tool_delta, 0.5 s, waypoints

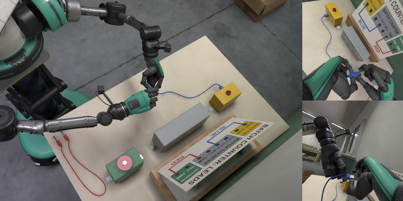R 84 945 467, 59 59 56, 67 -74 7, 11, tips 17 28 106, 18 62 108, 6 45 70, -10 42 60, -21 39 55. L 61 952 480, -43 46 -77, -71 -71 -3, 3, tips 17 -34 106, 19 -60 108, 6 -45 62, -10 -43 55, -22 -42 50. Base. Camera 1202, 7 91 41, 100 -8 0

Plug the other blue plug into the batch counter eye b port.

R482502478500500500503t500500501i499504500m500500503r500498505l500499504 L501500500500500500497t501495498i501507495m500500500r499500500l500500500 B500500500
